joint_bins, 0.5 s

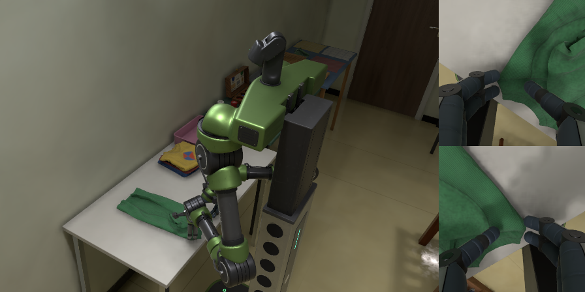R joints -35 -36 127 19 -53 151, 251 -63 37, 2 4 -100, -54 -84 -4, 31, tips 0 -25 145, 12 24 147, -12 23 147. L joints -34 -36 128 15 -51 157, 254 72 38, 3 -3 -100, 61 -79 4, 31, tips 0 25 145, 12 -24 146, -12 -23 146. Torso joints 649. Base. Camera -393 1144 1328, 38 -74 -55, -86 -50 8

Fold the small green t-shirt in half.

126 129 120 128 135 127 63 128 128 128 128 128 128 128 128 128 125 129 121 126 135 131 63 128 128 128 128 128 128 128 128 128 128 128 128 128
